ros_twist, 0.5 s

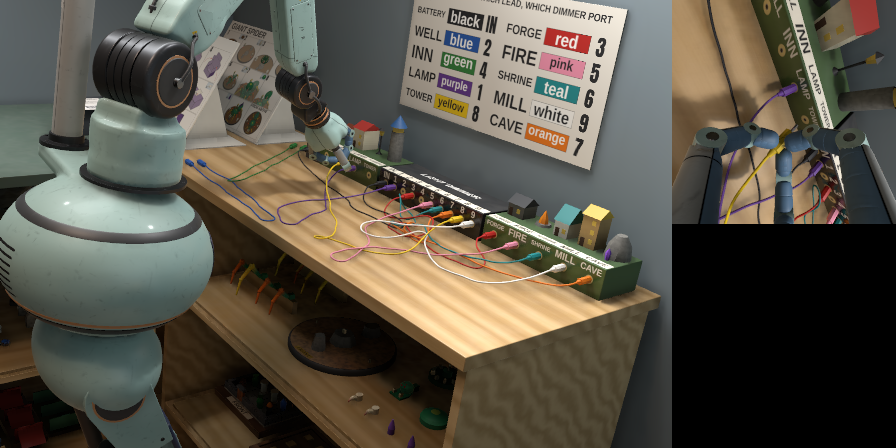R 546 246 64, 66 19 -73, 60 -72 35, 10, tips 0 -15 132, 9 5 131, -13 7 132. Base. Camera -437 -1158 539, 54 77 -34, 84 -54 11

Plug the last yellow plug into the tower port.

twist: {linear: {x: 0.047, y: -0.017, z: -0.046}, angular: {x: 0.01, y: -0.01, z: -0.42}}
gripper: {position: 0.000}
thumb: {thumb_x: 0.000, thumb_y: 0.004, thumb_z: -0.004}
index: {index_x: -0.003, index_y: -0.002, index_z: -0.003}
middle: {middle_x: 0.004, middle_y: -0.002, middle_z: -0.003}
cmd_vel: {linear: {x: 0.000, y: 0.000}, angular: {z: 0.000}}
